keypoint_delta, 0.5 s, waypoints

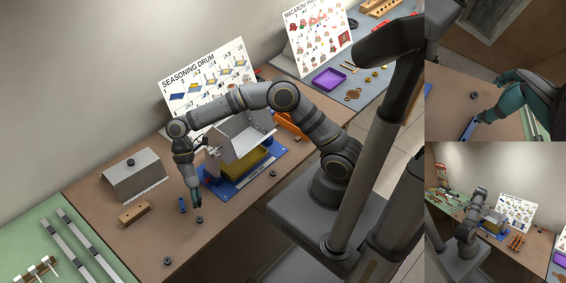R -64 1006 743, 1 100 -1, 25 -1 -97, 70, tips 13 -2 104, 20 81 105, 5 81 105. Base. Camera 1116, -1 72 69, 100 1 0

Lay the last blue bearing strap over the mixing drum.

R455582531504499499494501506t500500500i500500500m500500500 B500500500
